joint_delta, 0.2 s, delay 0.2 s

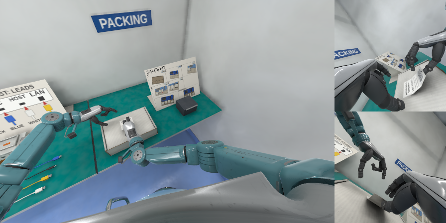R joints 38 -3 -88 69 122 63 -69, 489 136 128, 72 27 -64, 64 7 76, 20, tips 15 26 124, 21 61 126, 4 62 126. L joints 36 38 -30 67 111 -55 -70, 544 224 152, 16 -49 -86, -53 69 -50, 51, tips 15 -2 124, 15 -92 126, 7 -44 74. Torso joints 405. Base. Head -12 50. Camera 114 -15 657, 63 -13 -77, -20 -98 0

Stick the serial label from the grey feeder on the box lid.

R489497492482483502521498t500502500i500500500m500500500 L513456449518465566537501t500500500i500500500m500500500 T499 B500500500 E501500
